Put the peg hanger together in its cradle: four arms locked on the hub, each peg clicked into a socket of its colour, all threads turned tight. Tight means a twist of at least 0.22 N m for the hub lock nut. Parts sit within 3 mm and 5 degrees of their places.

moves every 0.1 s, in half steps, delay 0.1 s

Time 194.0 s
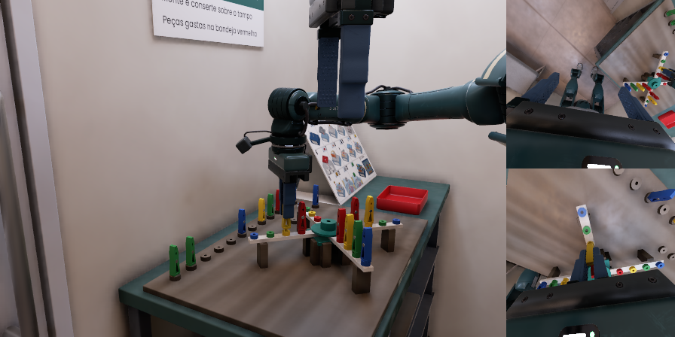C513 R521568436500600501476499597011e580519478 L523507346500600500501500600110e564450283

R502516500
R500520500
R500526500
R500530500498500498500
hold
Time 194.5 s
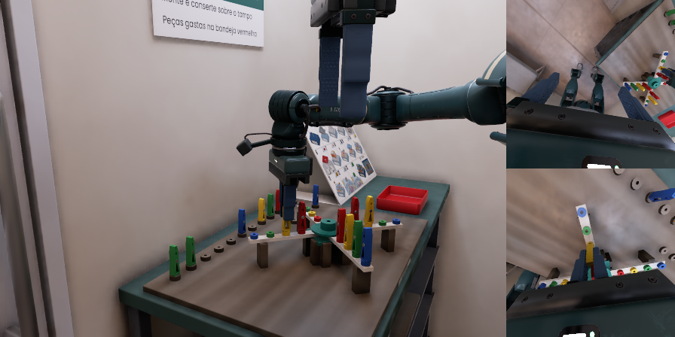C513 R521569436500600501476499597011e580520478 L523507346499600501501499600110e564450283

hold
R500524500
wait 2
R500514500
R500504500500500498517
R502502500
R502500500
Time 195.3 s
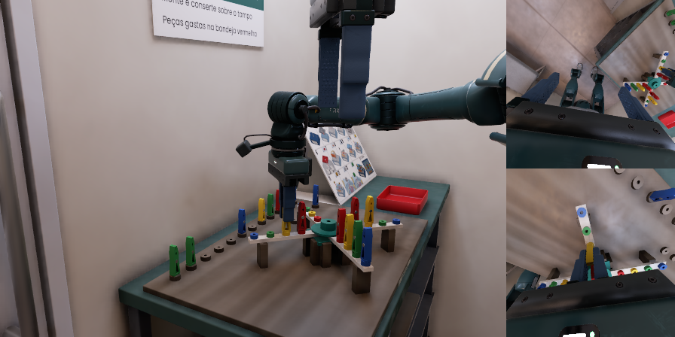C513 R521569436501600501476499597013e580520478 L523507346500600500501500600110e564450283

hold
R500496500
R498484500
R498464500
R500432502
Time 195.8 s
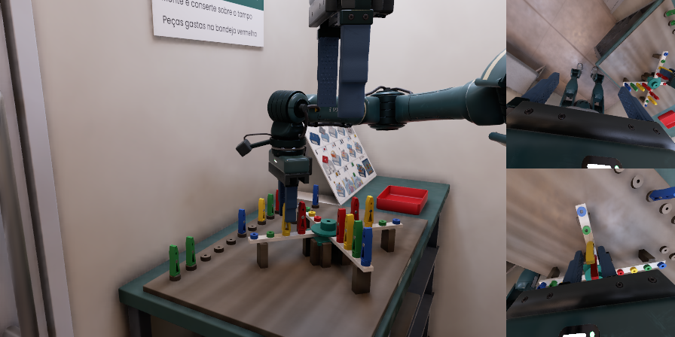C513 R521568436501600501476499597028e580520478 L523507346500600500501500600110e564450283

R501412510500496500500
R501432544500486500500
R501468581500476500500
R502504603500470500500
R502528609500468500500
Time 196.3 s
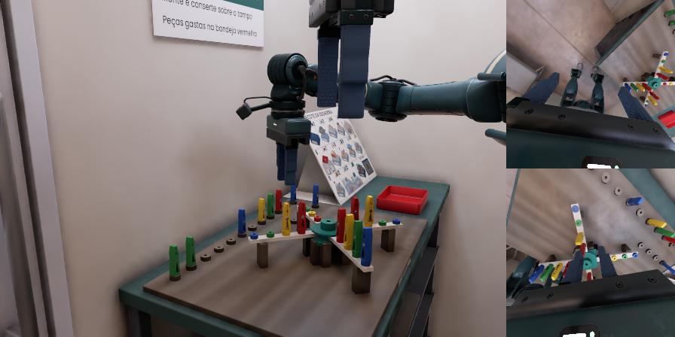C513 R521552445500600501467499594028e583514480 L523507346500600501501499600110e564450283

R502538609500466500500
R502540609500466500500
R502538609502466500500
R502538609502466500500
R502538609500466500500
